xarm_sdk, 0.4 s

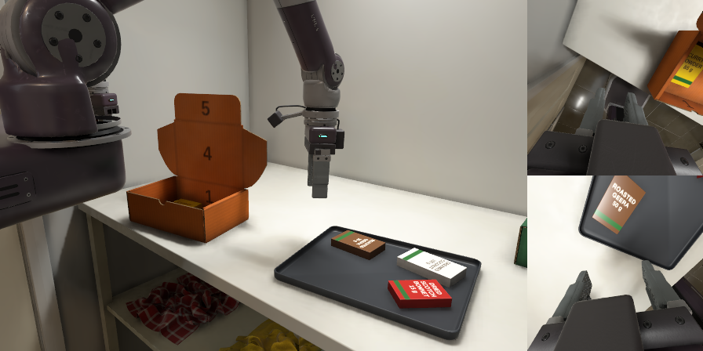R 487 -313 130, -4 1 -100, -86 -52 3, 76. L 404 245 181, -1 0 -100, 16 -99 0, 31. Base. Camera -203 -615 362, 82 51 -27, 53 -85 -1
right.set_servo_cartesian([487.4, -312.8, 129.9, 178.5, 1.4, -59.0])
right.set_gripper_position(683)
left.set_servo_cartesian([403.7, 244.8, 180.9, 179.9, 0.3, 9.2])
left.set_gripper_position(276)
base.move(0.0, 0.0, 0.0)

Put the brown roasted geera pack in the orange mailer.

right.set_servo_cartesian([502.5, -384.5, 103.9, 179.5, -3.4, -92.9])
left.set_servo_cartesian([403.8, 244.7, 180.8, 180.0, 0.3, 9.2])
base.move(0.1, -0.3, 0.0)
